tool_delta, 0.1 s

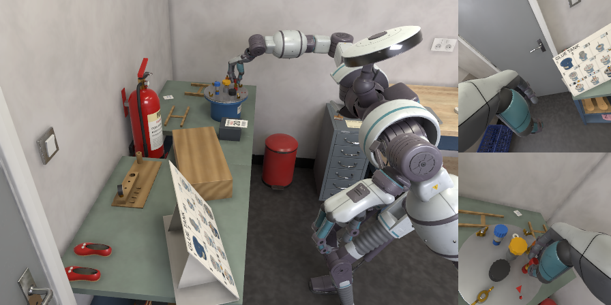R 61 795 1905, -1 100 0, -70 -1 72, 10, tips 22 42 153, 35 74 155, 9 71 154. L 263 624 578, 0 100 0, 95 0 33, 40, tips 21 -27 153, 30 -88 155, 6 -88 154. Base. Camera 1006, 2 56 83, 100 -3 0

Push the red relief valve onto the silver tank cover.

R500500510500500500490t505532487i496481493m499486494 L501499500500500500501t500500500i500500500 B500500500
